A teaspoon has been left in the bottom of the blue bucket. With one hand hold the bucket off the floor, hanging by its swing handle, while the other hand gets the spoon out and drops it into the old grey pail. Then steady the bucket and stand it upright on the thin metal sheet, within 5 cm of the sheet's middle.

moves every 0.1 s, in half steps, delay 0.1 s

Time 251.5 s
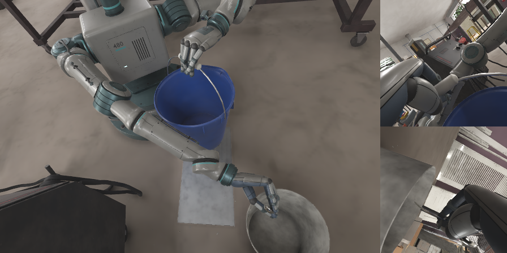C555 R530654278537527411592497538000t514545621i520555621m503548622r489546618l472550606e421607351 L479600367458580458557559557000t515456621i522450620m506456621r488453619l472414605e534609475

R504504499497498502500t500511495i500493498m501496498 L512498504l500494498
R503502500498500501500t500503499i500498500m500499500r500499500 Ll500496499
Rt500499500i500501500m500501500r500501500l500501500 Ll500499500
R500500500t500497500i500503501m500504500r500502500l500504501
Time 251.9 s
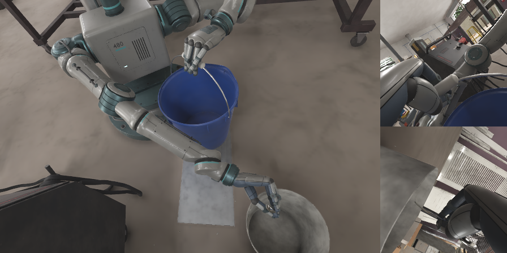C555 R531655278538526411592499538000t515544622i520556621m503549623r489546618l472550606e422610353 L481600367458581458557559557000t515456621i522450620m506456621r488453619l472409603e533611476

Rt499494500i500505501m500507500r499510502l500506501 Ll500501501
Rt499482500i500521501m499521500r500522501l499518502 Ll500502501
Rt500482500i500516501m500516500r500520501
Ri501508500r500512500l500511501
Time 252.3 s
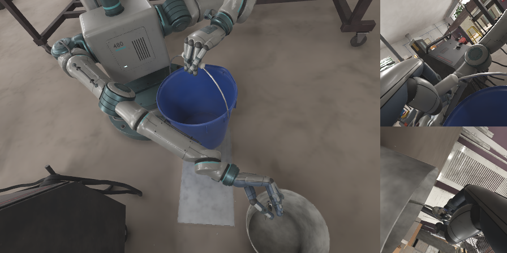C555 R531655278537526411592498538023t514531622i520572624m503565623r488564619l471565608e423610353 L481600367458581458557559557000t515456621i522450620m506456621r488453619l472411604e533610476

Rm501506500r499507500l501508500 Ll500502501
hold
Rl501505500
Ll500502500
